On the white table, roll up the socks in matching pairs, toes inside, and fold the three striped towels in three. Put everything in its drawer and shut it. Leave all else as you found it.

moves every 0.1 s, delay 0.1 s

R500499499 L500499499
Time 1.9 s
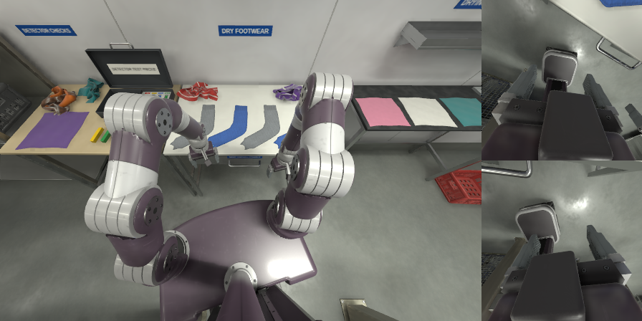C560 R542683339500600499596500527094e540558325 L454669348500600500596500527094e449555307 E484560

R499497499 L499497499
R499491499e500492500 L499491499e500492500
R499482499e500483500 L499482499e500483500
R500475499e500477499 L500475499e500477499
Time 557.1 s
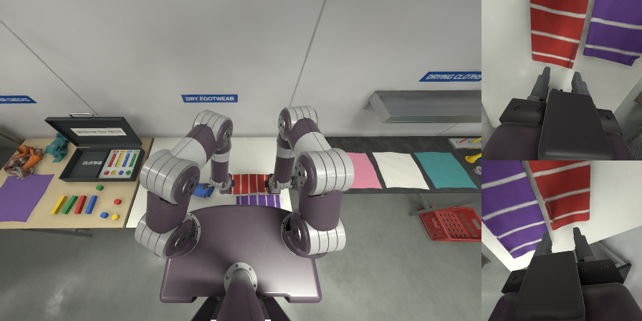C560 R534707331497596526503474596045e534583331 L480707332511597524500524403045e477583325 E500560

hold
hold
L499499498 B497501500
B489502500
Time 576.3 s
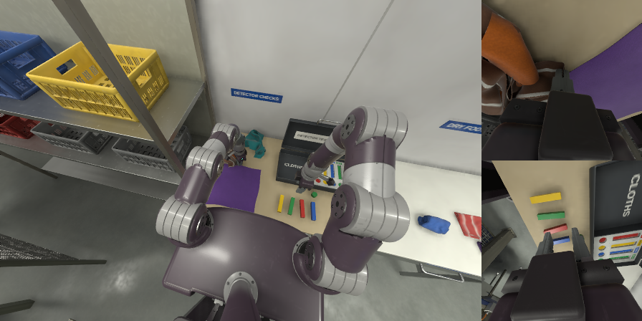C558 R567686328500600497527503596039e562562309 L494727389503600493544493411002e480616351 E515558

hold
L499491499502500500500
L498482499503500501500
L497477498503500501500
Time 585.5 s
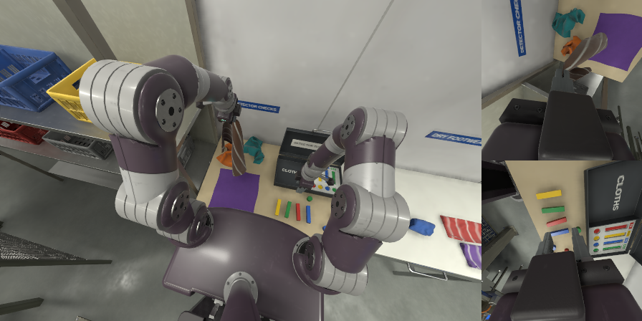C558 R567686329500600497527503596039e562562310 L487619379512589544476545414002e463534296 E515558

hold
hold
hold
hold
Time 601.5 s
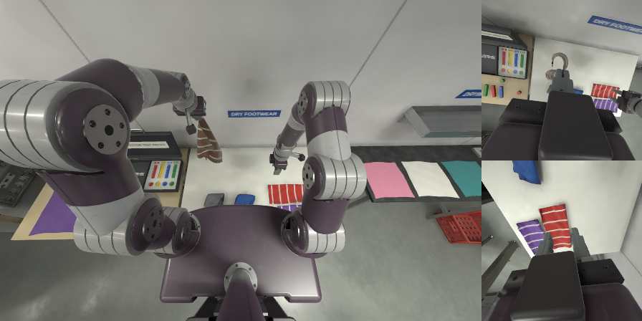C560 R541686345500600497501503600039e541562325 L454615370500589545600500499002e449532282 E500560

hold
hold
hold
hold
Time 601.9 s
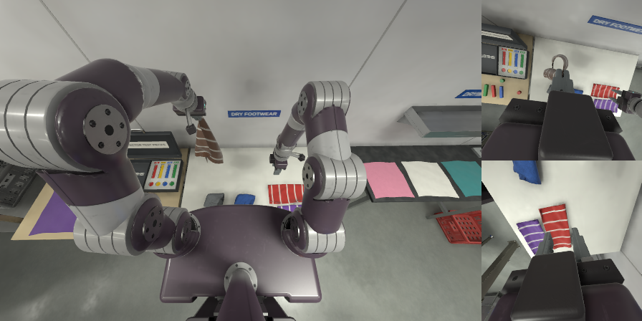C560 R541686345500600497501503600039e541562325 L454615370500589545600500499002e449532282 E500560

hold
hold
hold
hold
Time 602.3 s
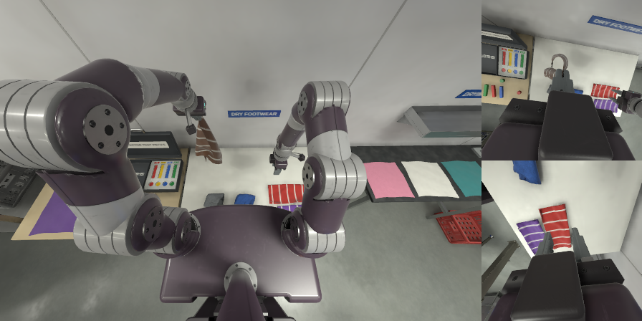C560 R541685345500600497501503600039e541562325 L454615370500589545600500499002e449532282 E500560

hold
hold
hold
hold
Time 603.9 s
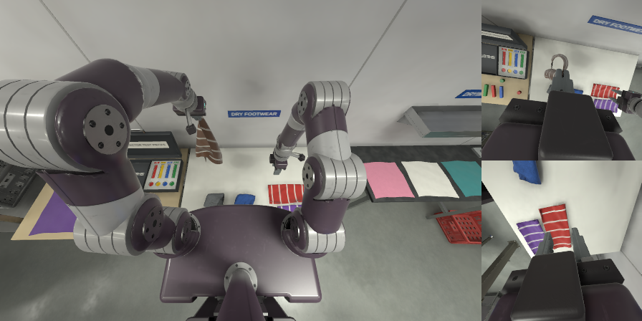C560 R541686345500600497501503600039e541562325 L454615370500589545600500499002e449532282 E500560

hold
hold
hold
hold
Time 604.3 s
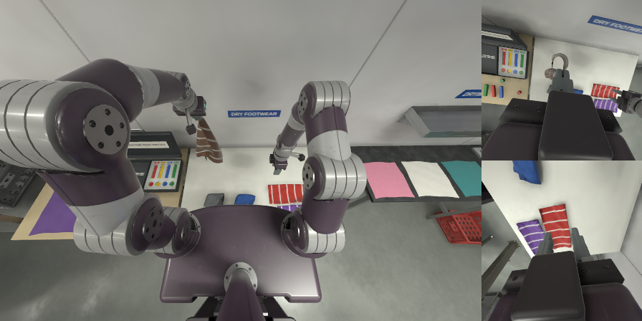C560 R541686345500600497501503600039e541562325 L454615370500589545600500499002e449532282 E500560

hold
hold
hold
hold
R500500501501500500500
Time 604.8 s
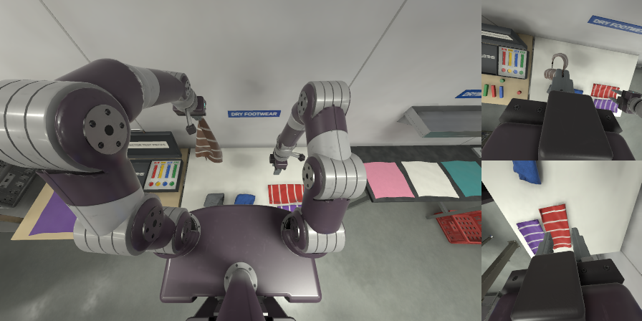C560 R541686345500600497501503600039e541562325 L454615370500589545600500499002e449532282 E500560

R500502507504501499500
R499505516509503499500
R495508526515505501500
R486508534519506505500
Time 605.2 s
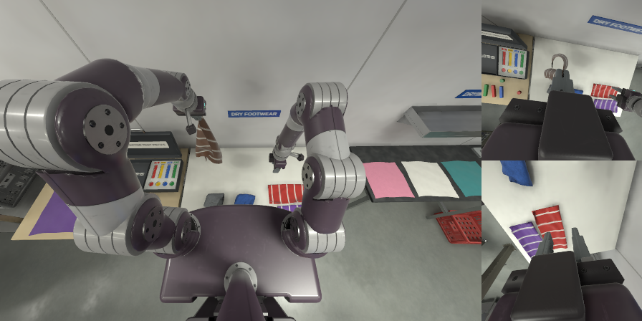C560 R540688352501600509505491599039e540564326 L454615370500589545600500499002e449532282 E500560

R473506538522506512500
R457502537522506521500e495515510 Le500499500
R439496530519505531500e494518508
R425487519514501539500e495519509
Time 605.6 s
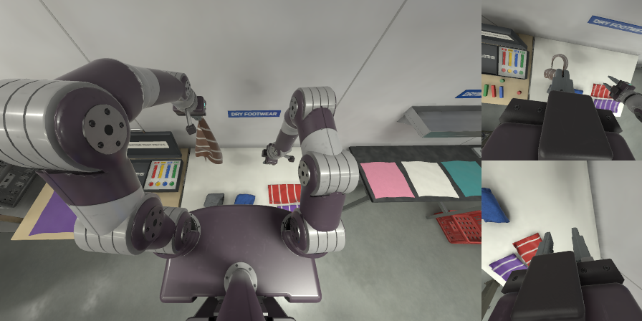C560 R523690367478590538520466592039e537570330 L454615370500589545600500499002e449532282 E500560

R418478507508496546500e497521512
R421469496502490548500
R432462485497485546500
R447460477494483541500
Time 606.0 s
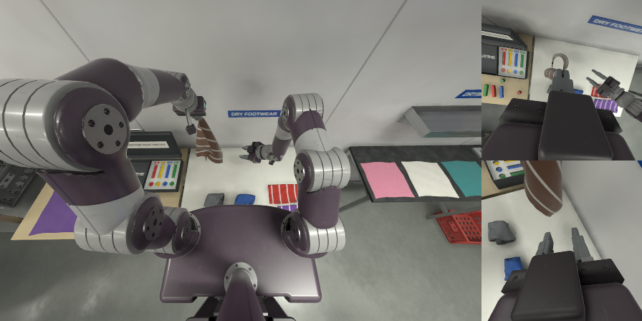C560 R491678368426557536529478593039e536578335 L454615370500589545600500499002e449532282 E500560

R463462473492483535500
R477468474492484528500
R488477479493488520500
R495486487495492512500
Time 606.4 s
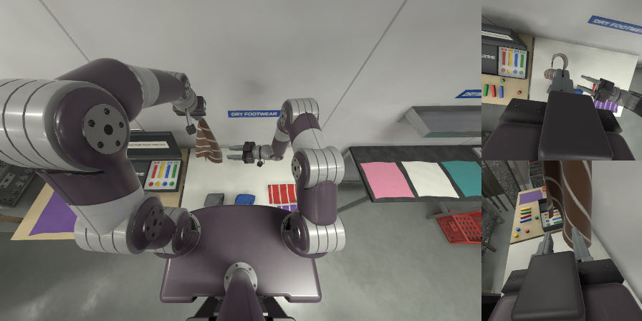C560 R479666358404525514514498599039e537583337 L454615370500589545600500499002e449532282 E500560

R498494494
hold
hold
hold
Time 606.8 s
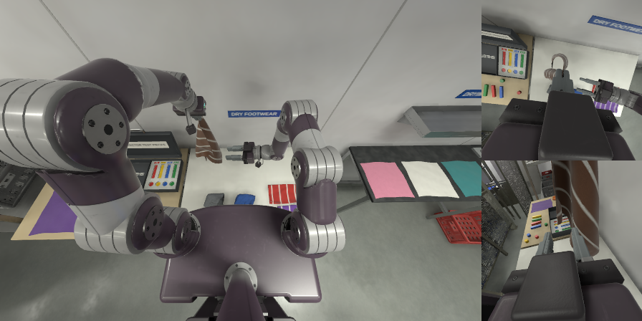C560 R479664357403521511511500599039e537584338 L454615370500589545600500499002e449532282 E500560

hold
R501499498
hold
hold
R498499498500501500500
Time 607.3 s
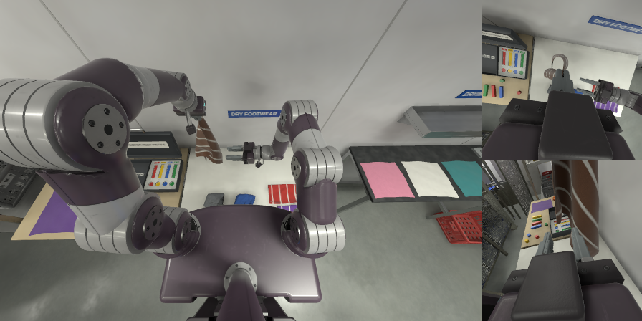C560 R479664357403521511511500599039e537584338 L454615370500589545600500499002e449532282 E500560

R487500495500504501500
R474501493501507502497
R468501494501509503500
R469502495501509502500
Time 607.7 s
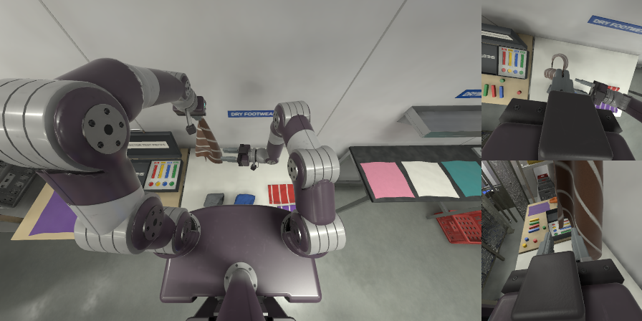C560 R470665356404518519519500598036e528586336 L454615370500589545600500499002e449532282 E500560

R471502498500506501500
R473503501500503501500
R475503505
R478503506500500500497
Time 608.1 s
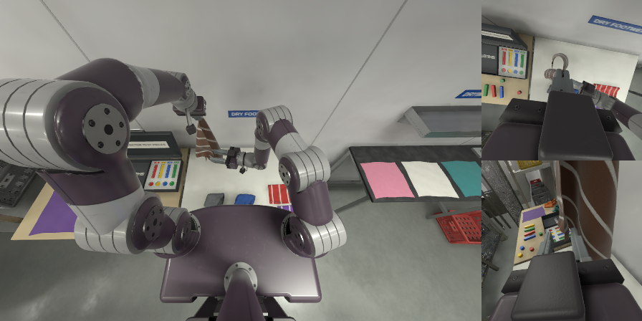C560 R459666357405517524525500597036e518588334 L454615370500589545600500499002e449532282 E500560

R487502504
hold
hold
R501498499
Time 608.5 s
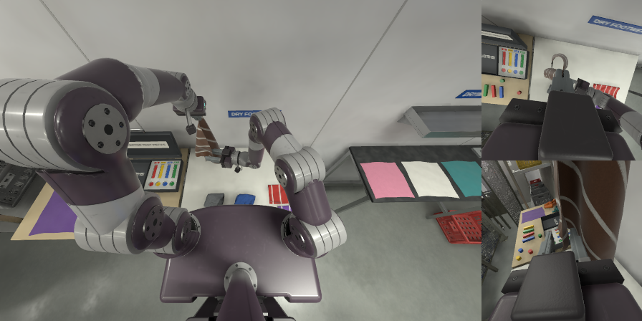C560 R455667358404518524524500597033e515589334 L454615370500589545600500499002e449532282 E500560

hold
hold
hold
hold
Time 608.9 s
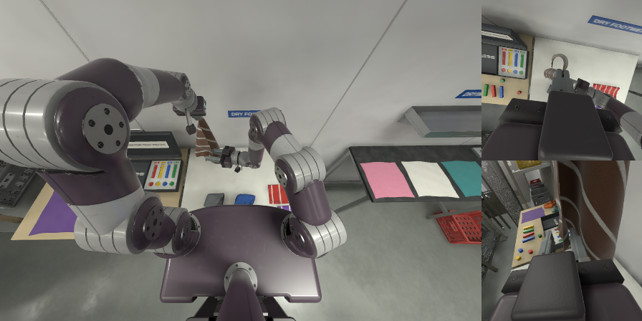C560 R455667358405518524524500597033e515589334 L454615370500589545600500499002e449532282 E500560

hold
hold
R502499499501500500490
R502499499501500500478
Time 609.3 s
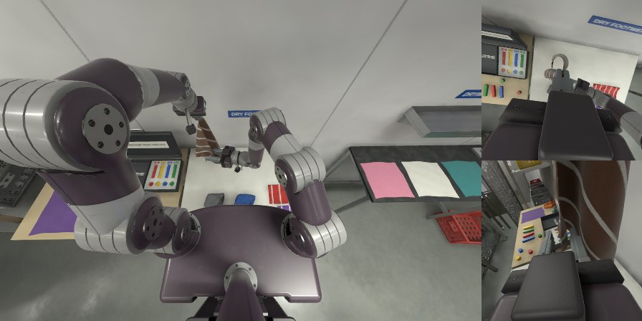C560 R455667358405518524524500597023e515589334 L454615370500589545600500499002e449532282 E500560

R503500498
R503500498500500500495
R502499498500500500495
R502499498
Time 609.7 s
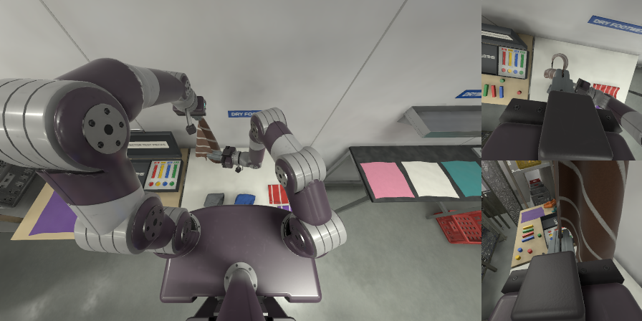C560 R456667358405518524525500597006e516589334 L454615370500589545600500499002e449532282 E500560

hold
hold
hold
hold
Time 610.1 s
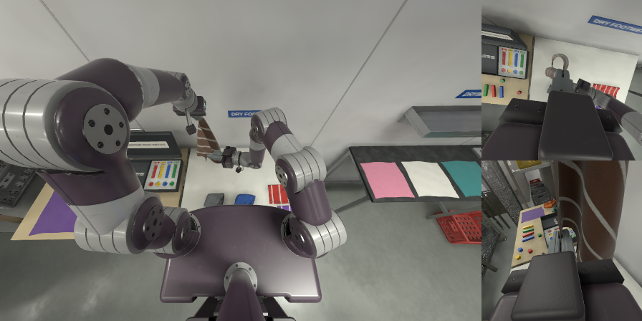C560 R456667358405517524525500597006e516589334 L454615370500589545600500499002e449532282 E500560

hold
hold
hold
R502499499500501500500 L501499499500499500500
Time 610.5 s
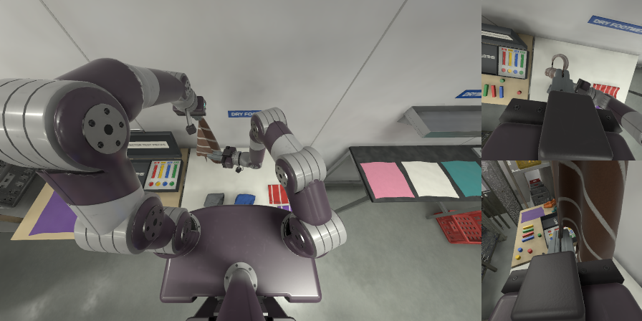C560 R456667357405518524525500597006e516589334 L454615370500589545600500499002e449532282 E500560

R510498500501505498500 L501500499500495497500
R519498502503510496500 L502502499500490495500
R523497503504512496500 L503502499500487494500
R523496503504512496500 L503502500501487494500
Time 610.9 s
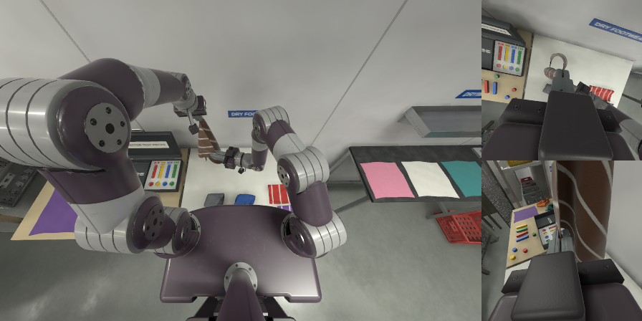C560 R463667358409521536535495593006e518586333 L454616370500589545599494512002e449532283 E500560

R523496504504512495500 L503503500501488493500
R523495505504512495500e503491500 L503503500500488493500e501501502
R523495505504512495500 L502503501500487494500
R522494505504513495500 L503503502500487494500
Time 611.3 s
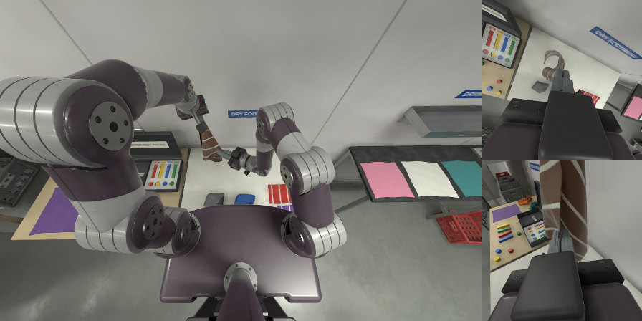C560 R472665361418525552550487586006e519582332 L455618371500589545594485529002e450533284 E500560

R522494506504513496500 L503503502500487493500
R522494505504512495500 L503503501500488493500
R522493506504510491500 L503503501501488494500
R522492507504509487500 L504503502501488495500
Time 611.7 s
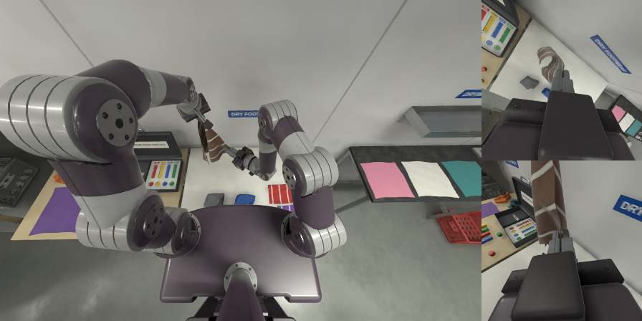C560 R481663363430528566562478575006e520578330 L456620372501589545585476546002e450534286 E500560

R523491508503508484500 L504503503500489495500
R523490508503508484500 L504504504500489494500
R523489509503508484500 L504504504500489494500
R522488510503508484500 L504504504501489494500
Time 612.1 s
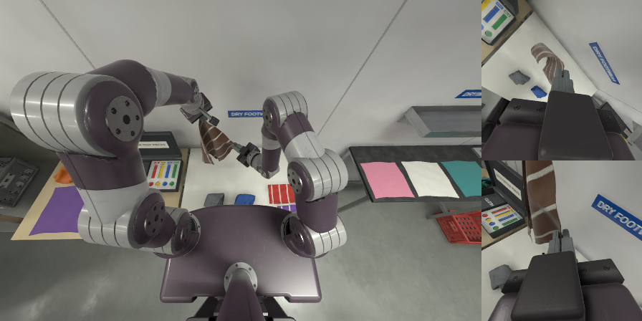C560 R491659367445539574562460567006e522568325 L458622374500589545574470560002e451535289 E500560

R522488510502508484500 L504504505501489494500
R522487509502509484500 L504504505500489494500
R521486510503509483500 L505504505500489495500
R519486510503508483500 L505504505500489495500
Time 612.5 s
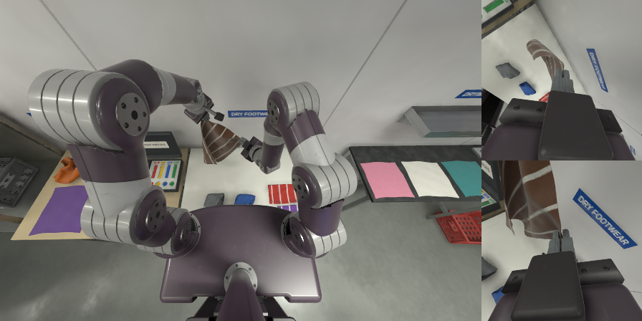C560 R500654371464547581558444559006e522558319 L459624377500589545561464571002e451536293 E500560

R518486510503508484500 L505504505501489494500
R518487510502507484500 L505504505501489494500
R516486510497502486500 L505504506500489495500
R515486510491497488500 L505504506500490495500
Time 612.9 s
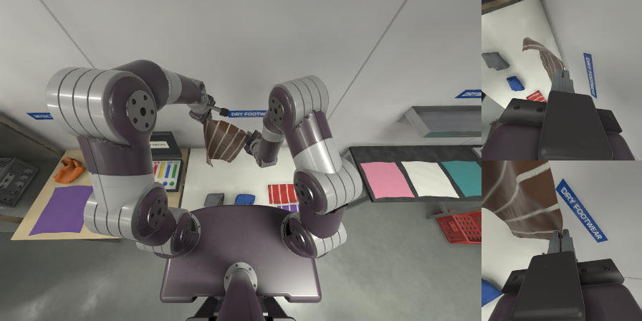C560 R507649376481553583548431555006e524551313 L461626380500589545545460579002e453537296 E500560

R515486510488495489500 L506504506500490495500
R515486509487494489500 L506504506501490495500
R514485509487493489500 L506504506501490495500
R513485510488493489500 L506504506500490495500
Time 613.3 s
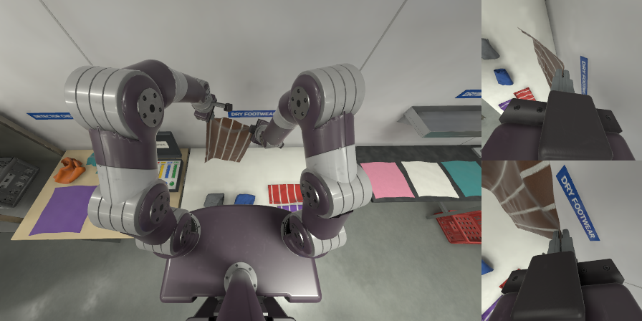C560 R513643380484569570532436570006e531543307 L463628383500589545530457585002e453539299 E500560

R512485510488493489500 L506503506500490495500
R511485510487493490500 L506504506501491495500
R510485509487493490500 L506504507501491495500
R511485509488494489500 L506504507500490495500
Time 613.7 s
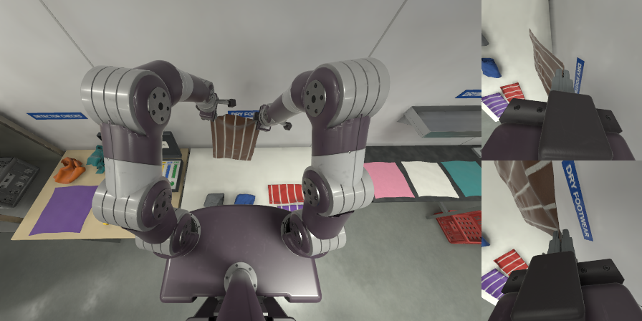C560 R517637385489583555515447584006e534540305 L466630386500589545515455588002e455541303 E500560

R511484510488494489500 L507504507500490495500
R509486509488494490500 L506503506501491495500
R505491505493496494500 L504501504501494497500
R502496501
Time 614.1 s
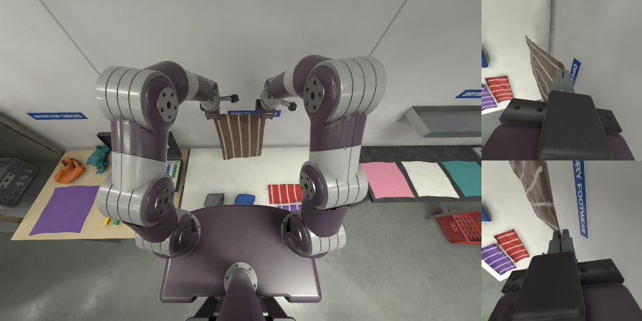C560 R521632389496591541501459591006e534541307 L468632389500589546501454589002e456543305 E500560

hold
hold
R500499498500500500500 L500499498
hold
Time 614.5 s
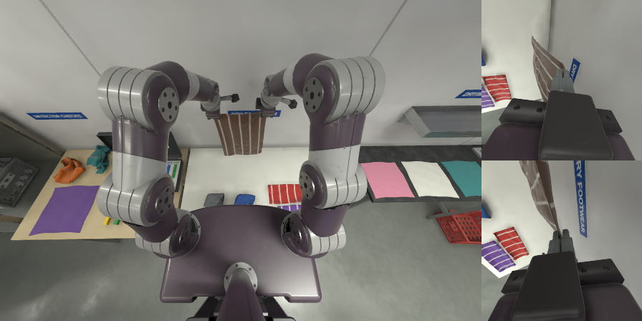C560 R521632389497591541501459591006e534541308 L469632389500589546500454589002e456543306 E500560

hold
hold
hold
hold
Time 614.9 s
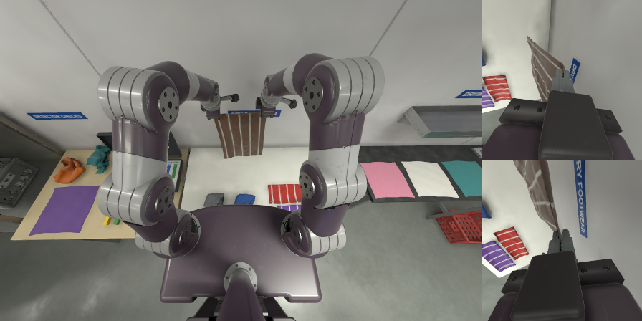C560 R521632389497591540501460591006e534541308 L469632389500589546500454589002e456543305 E500560

hold
hold
hold
hold
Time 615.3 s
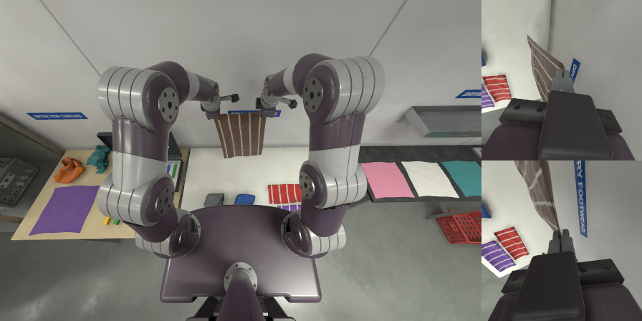C560 R521632389497591540501460591006e534541308 L469632389500589546501454589002e456543306 E500560

hold
hold
hold
hold
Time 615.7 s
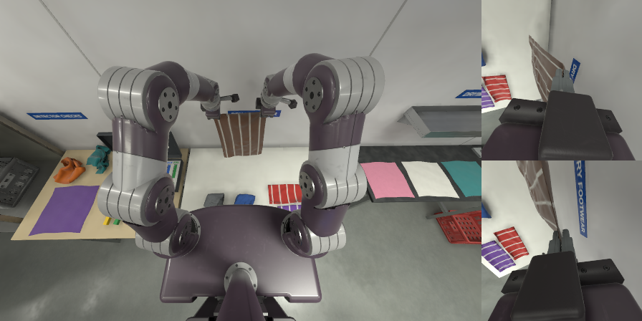C560 R521632389497591540501460591006e534541308 L469632389500589546501454589002e456543306 E500560

hold
hold
hold
hold
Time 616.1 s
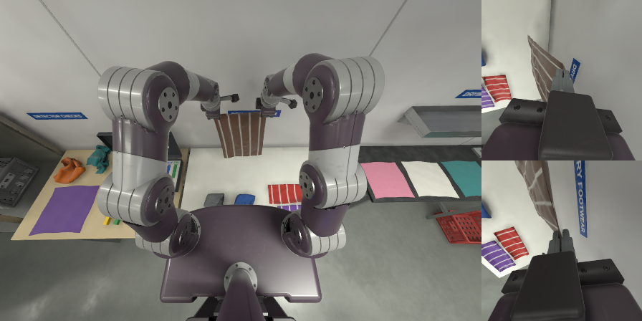C560 R521632389497591540501460591006e534541308 L469632389500589546501454589002e456543306 E500560

hold
hold
hold
hold
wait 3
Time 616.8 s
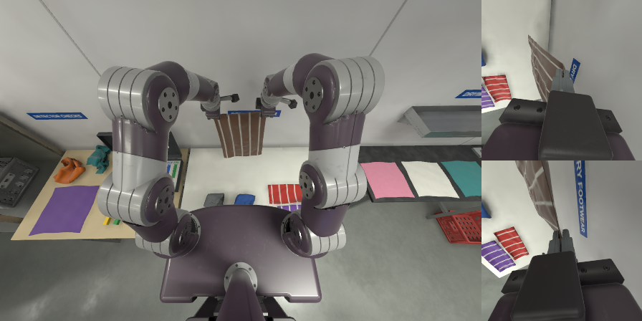C560 R521632389497591541501460591006e534541308 L469632389500589546501454589002e456543306 E500560

hold
hold
hold
hold
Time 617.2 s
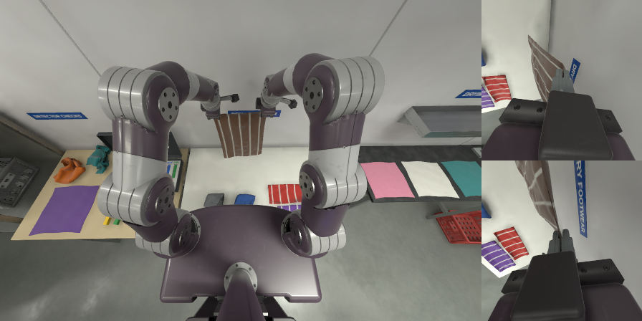C560 R521632389497591540501460591006e534541308 L469632389500589546501454589002e456543306 E500560

hold
hold
hold
hold
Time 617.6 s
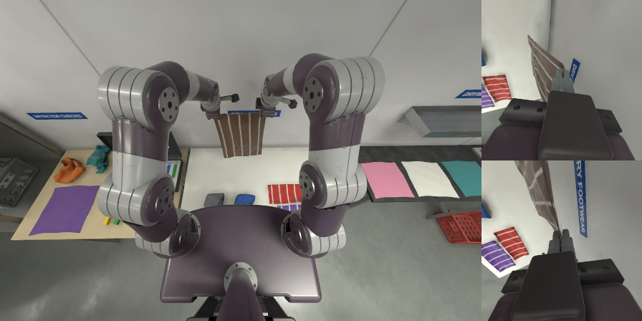C560 R521632389497591540501460591006e534541308 L469632389500589546501454589002e456543306 E500560

B503500500
B512500500
B522500500
L500501503499500500500 B526500500
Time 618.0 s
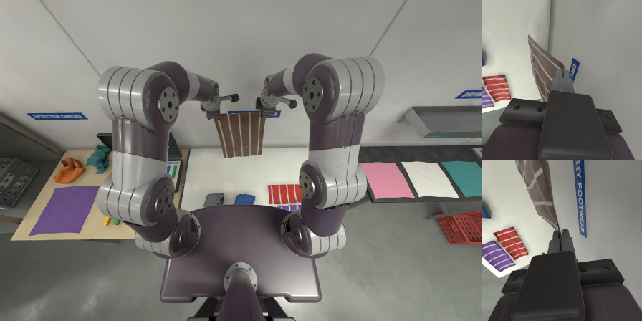C559 R521631390497591541501459591006e534541312 L469631390500589546501454589002e456543310 E500560

B519500500
hold
hold
hold
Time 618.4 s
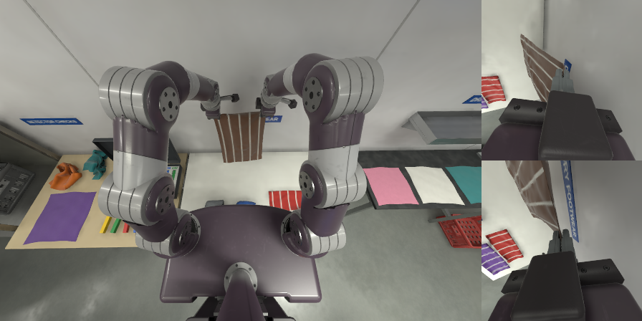C560 R521633387497592540501460592006e534541302 L468633387500590544501456590002e456543300 E500560

L500496491
hold
hold
hold
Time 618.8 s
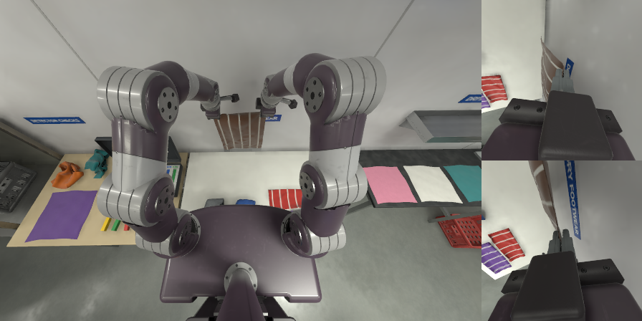C559 R521631390497591541501459591006e534541310 L469631390500589545501455589002e456543308 E500560

hold
hold
hold
R500498496 L500498496
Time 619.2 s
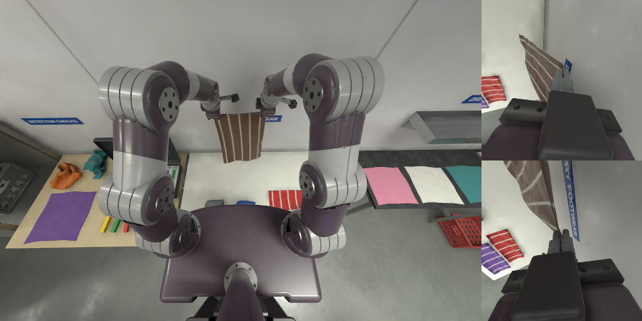C560 R521632388497591540501460591006e534541307 L468632389500589545501455589002e456543305 E500560

hold
hold
R500502501 L500501501
R500506499e500507500 L500506499e500507500
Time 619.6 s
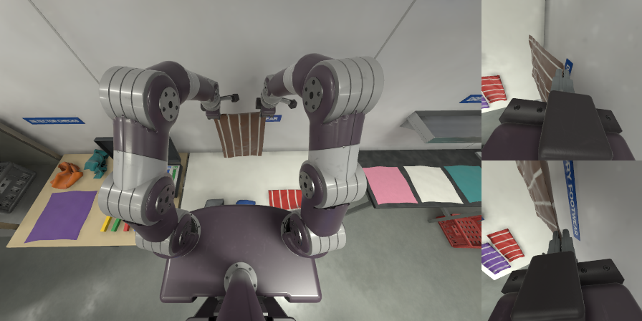C560 R521632389497591540501460591006e534541308 L469632389500589545501455589002e456544306 E500560

R500513497e500516500 L500514497e500516500
R500521497e500523501 L500521497e500523501
R500525498e500525503 L500525498e500525503
R500526499e499524503 L500526499e501525503
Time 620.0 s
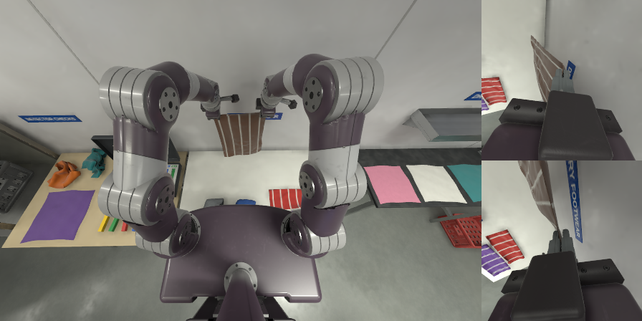C560 R521633389497591541501459591006e534543309 L469633389500589545501455589002e456545307 E500560

R500522500e500522502 L500523500e500523502
R500518499e500521500 L500518499e500520500
R500513498e501519498 L500512498e499518498
hold
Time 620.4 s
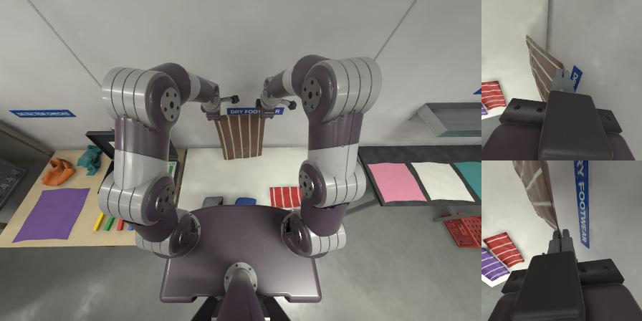C560 R521633389497591540501460591006e534543308 L468633389500589545501455589002e456545306 E500560

hold
hold
hold
hold
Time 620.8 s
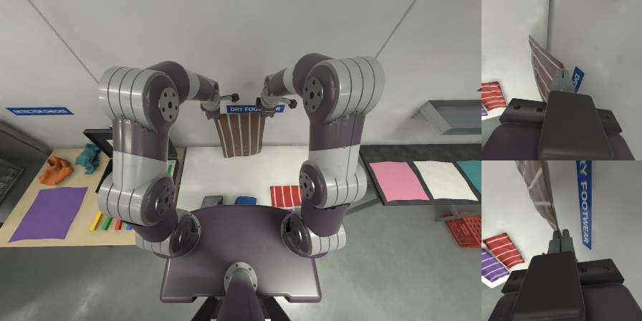C560 R521632389497591541501459591006e534541308 L469632389500589545501455589002e456543306 E500560

hold
hold
hold
hold
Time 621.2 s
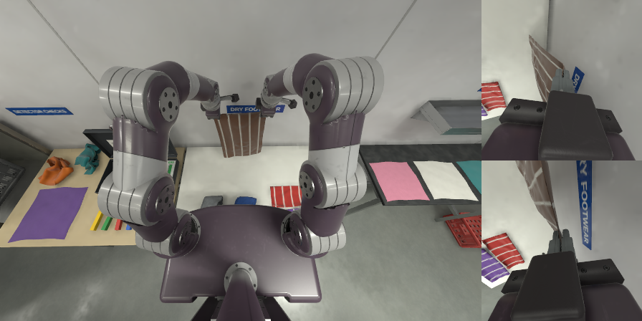C560 R521632389497591540501460591006e534541308 L469632389500589545501455589002e456543306 E500560

R500499509501500501500 L499500509500500499500
R500500518 L499501518499500497500
R501502519501500501500 L499502519499501497500
R500502513502500502500 L499502514500501497500
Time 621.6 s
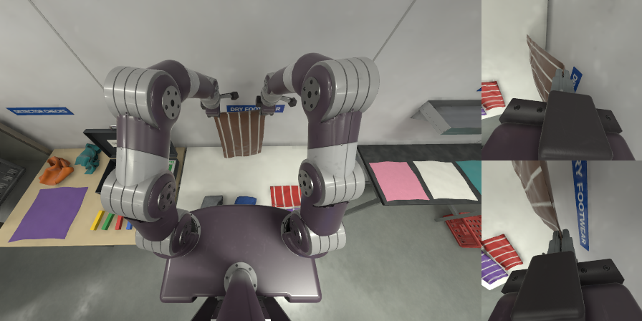C560 R521632394496591541502459591006e534544313 L468632394503590544500456590002e456546311 E500560

R500501506 L499502506500501497500
R501502500502499501500 L499503499499500497500
R501507493500499501500 L499508492498500498500
R500513486497500500500 L500514487496500500500
